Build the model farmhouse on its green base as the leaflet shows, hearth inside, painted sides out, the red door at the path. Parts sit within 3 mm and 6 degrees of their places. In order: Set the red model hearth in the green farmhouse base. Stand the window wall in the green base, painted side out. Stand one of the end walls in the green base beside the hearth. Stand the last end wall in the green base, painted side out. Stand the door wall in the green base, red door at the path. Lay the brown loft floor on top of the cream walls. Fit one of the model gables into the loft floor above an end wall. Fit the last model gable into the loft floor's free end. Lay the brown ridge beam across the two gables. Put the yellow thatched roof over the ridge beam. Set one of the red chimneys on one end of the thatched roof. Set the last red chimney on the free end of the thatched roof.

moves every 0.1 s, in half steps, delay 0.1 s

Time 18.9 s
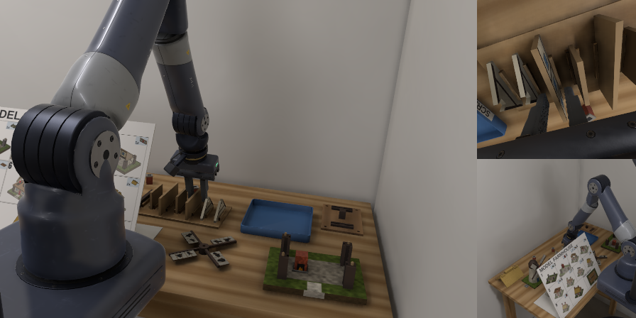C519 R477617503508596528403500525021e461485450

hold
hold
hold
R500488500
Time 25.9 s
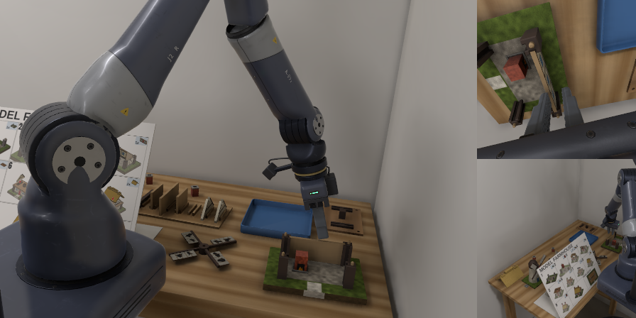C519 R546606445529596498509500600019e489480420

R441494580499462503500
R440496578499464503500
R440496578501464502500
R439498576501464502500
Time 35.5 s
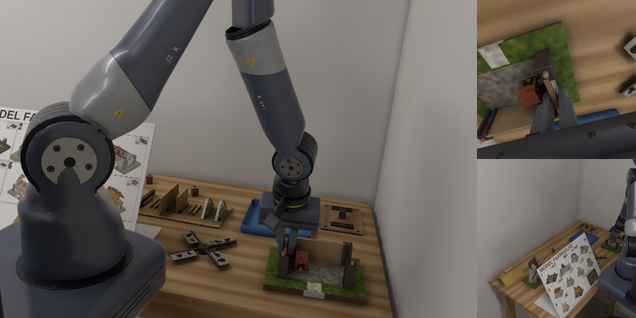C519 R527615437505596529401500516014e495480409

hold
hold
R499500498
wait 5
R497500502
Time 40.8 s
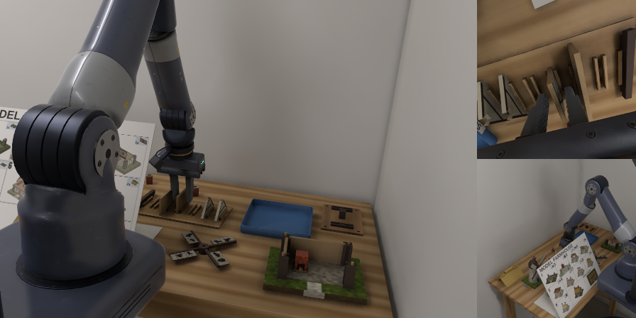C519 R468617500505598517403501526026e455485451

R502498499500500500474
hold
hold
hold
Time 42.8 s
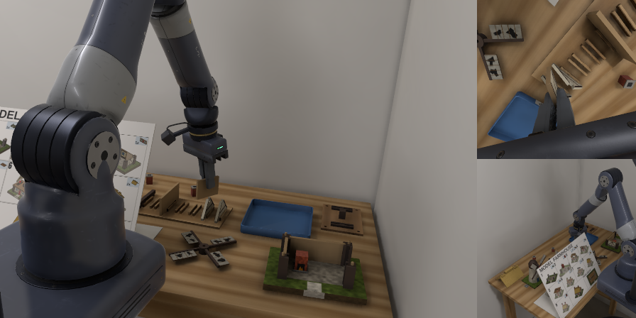C519 R487601485513599510437500578005e460474435

R541496466500538500500
R541496466498538501500
R539496467498538501500
R539496467500538500500
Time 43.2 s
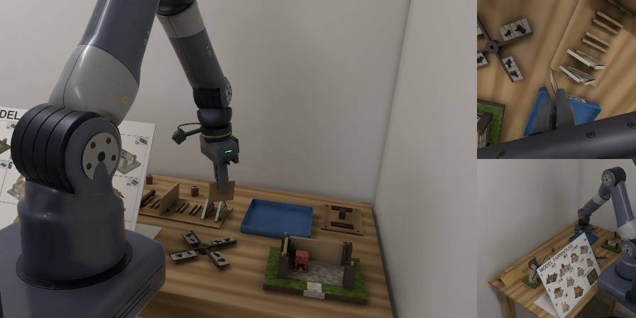C519 R495601479514599506459500591005e463474433

R539496467500538500500
R541496466500538500500
R541496466500538500500
R539496467500538500500
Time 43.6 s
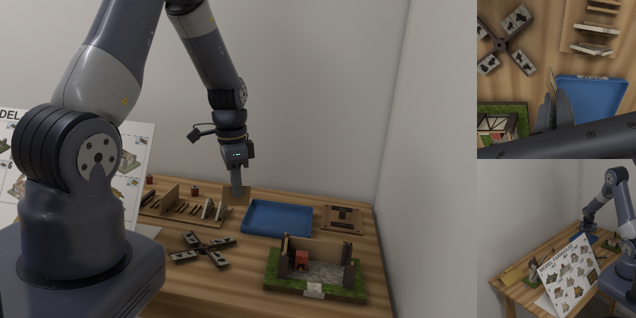C519 R505600471515599502491500600005e468473429

R537496468498538501500
R537496468498538501500
R539496467500538500500
R538496466500538500500
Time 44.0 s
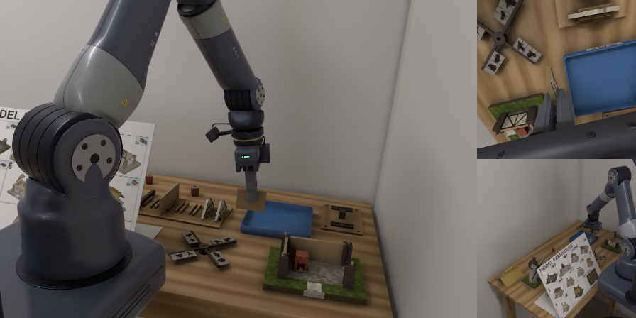C519 R512599465514599497516500599005e471474428

R539494467500538500500
R539494467501538502500
R539496467501538502500
R537498468500538500500
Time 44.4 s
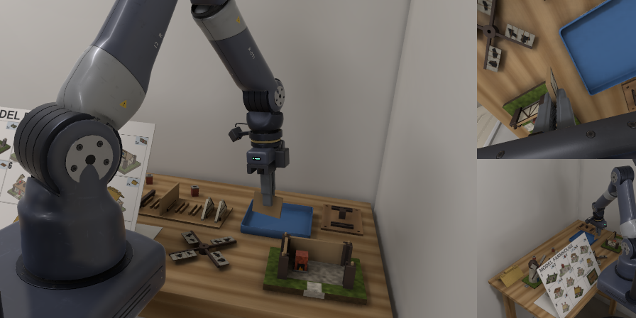C519 R520599458512599494544500590005e475474425

R537496468500538500500
R537496468500536500500
R537496468500538500500
R537496468500538500500
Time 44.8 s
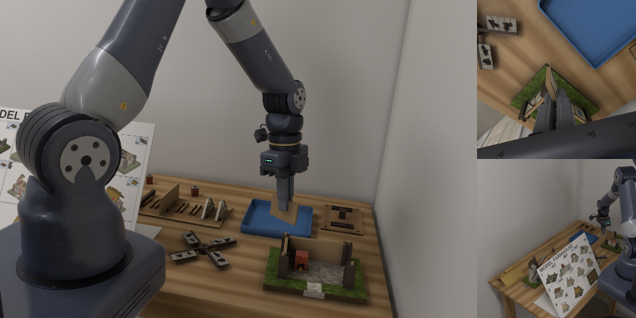C519 R530598450509599491570500571005e481475421

R537496468502538499500
R539496467502538499500
R537496468501538502500
R535496470501538502500
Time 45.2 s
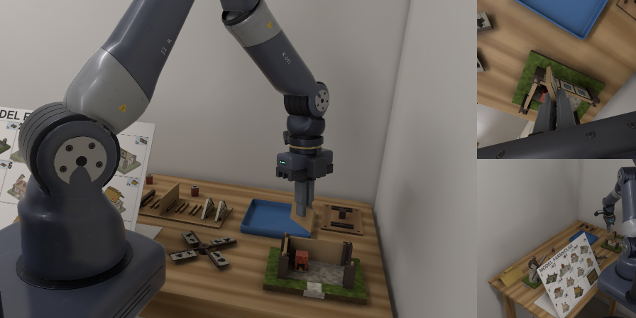C519 R537597444507599490586499551005e485476419

R537496468500538500500
R539496467500538500500
R537496468502538499500
R538496470502538499500
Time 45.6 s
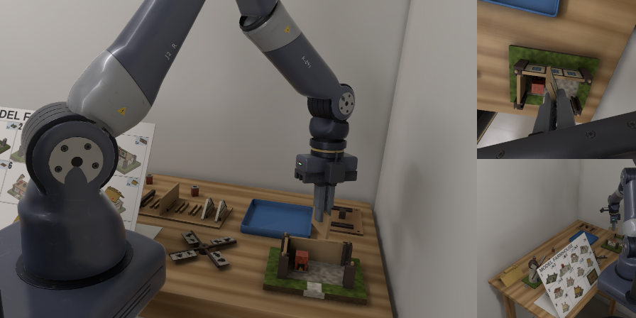C519 R545597438503599489597500524005e490479416

R536496471500536500500
R538498470500538500500
R535500470502536499500
R528506476502528499500
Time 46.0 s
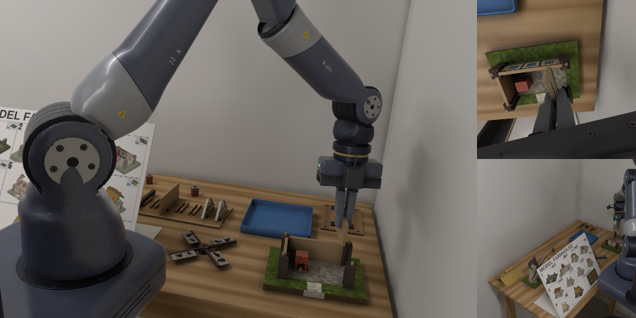C519 R554596431500599490600500496005e495481413

R517512485500520500500
R508508493
R502502496
hold
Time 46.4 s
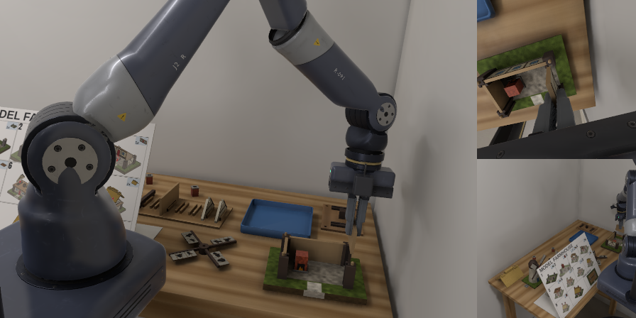C519 R557598428499599490599500484005e499484411

hold
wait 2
R496500500
hold
R498498501
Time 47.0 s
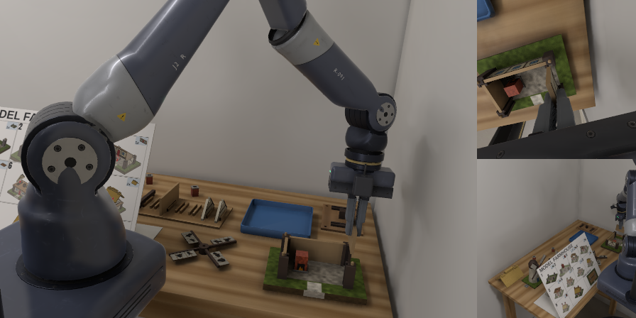C519 R557598428499599490599500484005e498484411

hold
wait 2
R498508497500502500500
R498516492
R499516494
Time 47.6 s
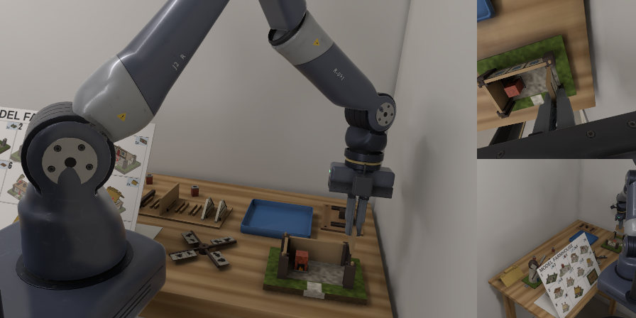C519 R557599428499599490599500483005e499484411

R498510497
R499508498
R499508498
R498508497
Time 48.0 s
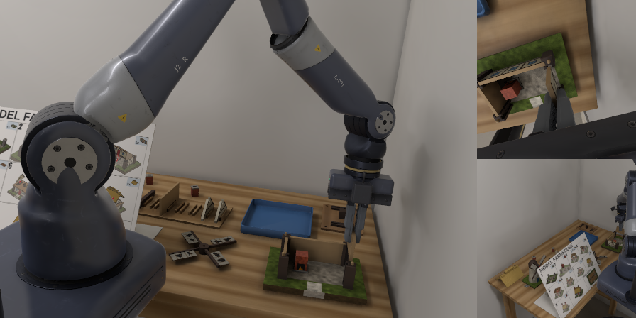C519 R557602427499599490599500483005e500485412

R497508495
R498510497
R497514499
R497510499
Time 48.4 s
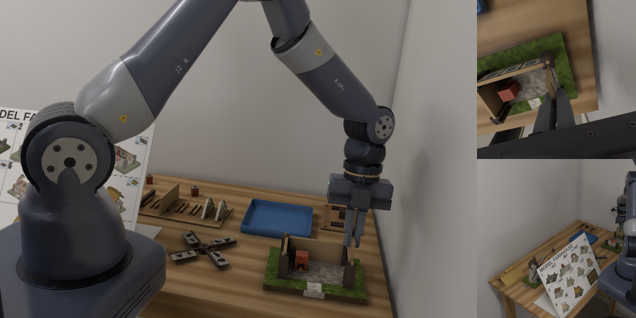C519 R557604427499600490599500483005e501486411

R499504498
R499500498
hold
R499500498497500499500
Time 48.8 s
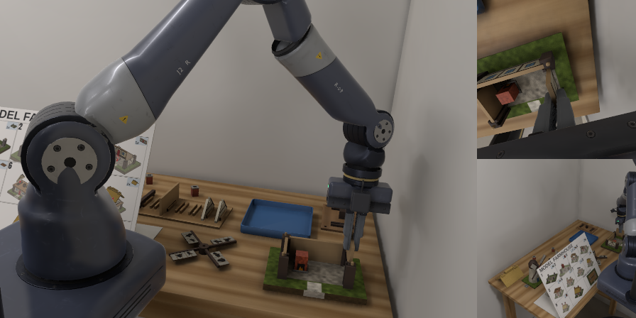C519 R557605427499600490599500483005e502487412

R500508500491500501500
R500518500488500503500
R498532501490500503500
R498538501496500500500
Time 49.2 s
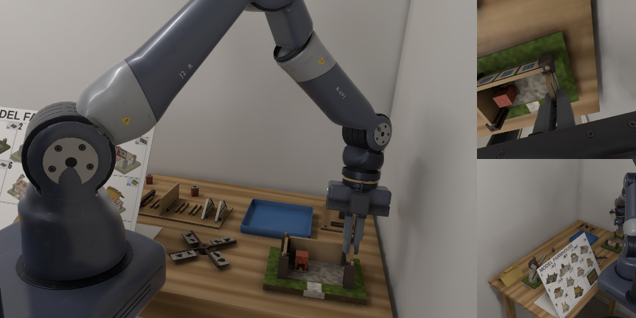C519 R557610427497599483599500483005e504491415

R497532499
R497522499500500500514
hold
R499502498
